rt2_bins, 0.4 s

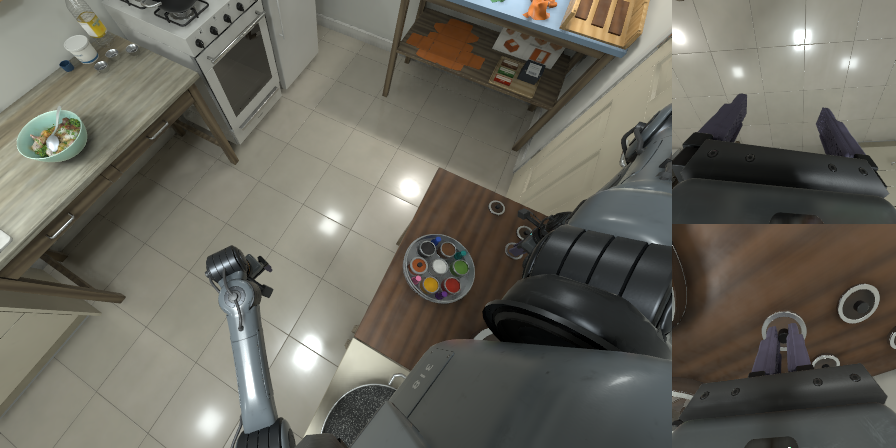R -71 -645 65, 0 0 -100, -10 -100 0, 14. L 462 32 149, 0 0 -100, 0 100 0, 94. Base. Camera 199 -40 940, 25 -26 -93, -72 -69 0

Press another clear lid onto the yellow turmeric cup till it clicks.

0 155 185 154 128 128 128 232 128 128 128 128 128 128 0 128 128 128
